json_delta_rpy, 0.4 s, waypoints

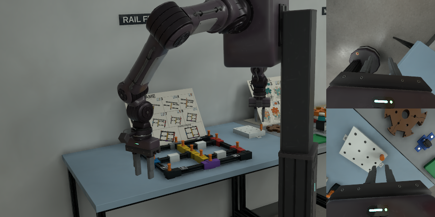R 185 -605 95, 0 0 -100, -99 -17 0, 25. L 300 394 152, 0 0 -100, 98 -17 0, 44. Base. Camera -315 1323 602, 48 -85 -21, -87 -48 -6

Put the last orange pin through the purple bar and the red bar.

{"right": {"position": {"x": -2.9, "y": -22.5, "z": -41.3}, "rotation": {"roll": -0.4, "pitch": 0.4, "yaw": -0.4}}, "left": {"position": {"x": 0.0, "y": -0.1, "z": 0.0}}, "base": {"forward": 0.2, "left": 0.2, "turn_left": 0.0}}
